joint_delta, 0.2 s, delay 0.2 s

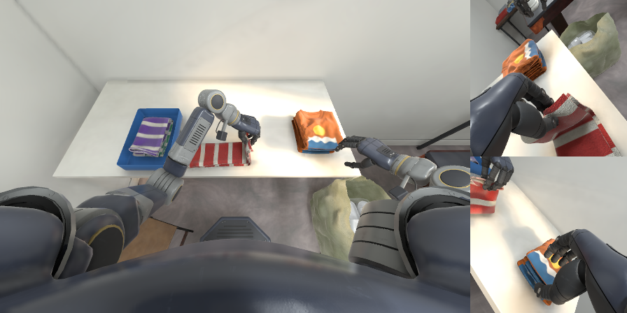R joints -55 -53 90 106 103 -64 -59, 358 -388 175, 32 19 -93, 81 46 38, 45, tips 15 17 124, 21 77 126, 4 76 125, -12 76 122, -28 79 109. L joints 0 36 -30 83 52 -89 -50, 448 -59 131, 0 -7 -100, 0 100 -7, 4, tips 14 -34 125, 22 -54 126, 4 -53 127, -13 -47 122, -28 -49 109. Torso joints 624. Base. Head 0 62. Camera 97 -2 666, 47 0 -88, 0 -100 0

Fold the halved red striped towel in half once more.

Rt500500500i500500500m500499500r500500500l500499500 L568463525543529458449496t503480493i498513495m500508496r500501500l500500500 B500500500
